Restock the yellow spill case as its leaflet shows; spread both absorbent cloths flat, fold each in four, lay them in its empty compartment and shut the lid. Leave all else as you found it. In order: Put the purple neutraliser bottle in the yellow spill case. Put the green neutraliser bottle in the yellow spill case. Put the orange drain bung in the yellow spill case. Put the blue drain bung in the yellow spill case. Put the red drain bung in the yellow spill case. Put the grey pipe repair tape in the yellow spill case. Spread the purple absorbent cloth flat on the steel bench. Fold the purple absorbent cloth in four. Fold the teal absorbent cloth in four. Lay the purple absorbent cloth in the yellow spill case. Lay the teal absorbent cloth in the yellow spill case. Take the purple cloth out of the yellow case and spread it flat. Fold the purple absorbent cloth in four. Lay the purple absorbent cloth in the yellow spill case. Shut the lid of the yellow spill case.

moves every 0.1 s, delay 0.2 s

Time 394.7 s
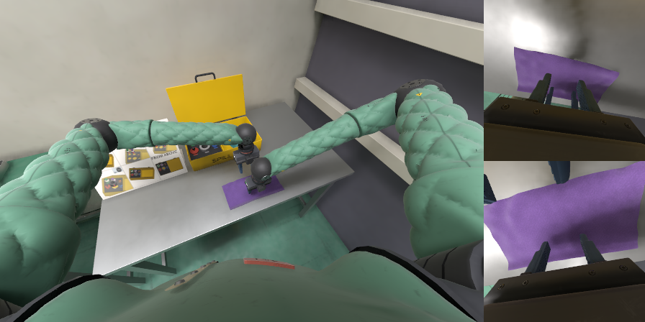C553 R517686345496599511593500536058e627569352 L507667364504599489594500535051e382592346 E495552

R501504494
R502501492
R502497492
R502492493
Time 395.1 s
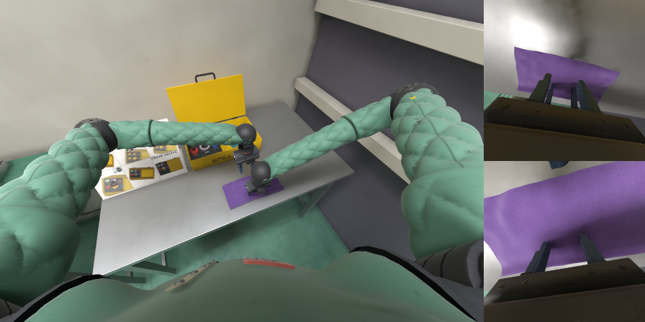C553 R518689344496599511593500536058e627570353 L507667364504599489594500535051e383592346 E495552

R502487493
R502482492
R502479491
R504478487
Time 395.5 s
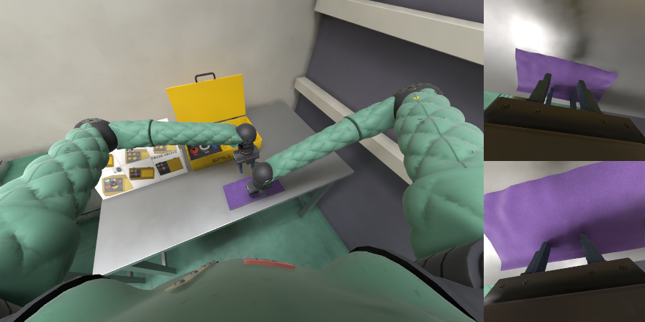C553 R519685341495599511593500536058e629568352 L507667364504599489594500535051e382592346 E495552

R505480483
R504487488
R501495495
hold
